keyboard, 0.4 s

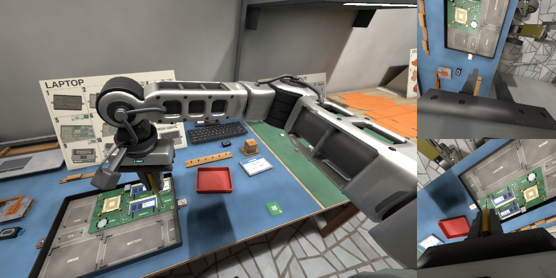R -126 308 211, 0 100 0, -100 0 -3, 16. L -350 227 67, 0 100 0, 30 0 -95, 37. Base. Head -17 39. Camera 422, 0 63 78, 100 0 0

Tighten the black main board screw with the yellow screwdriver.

R> q33 x16
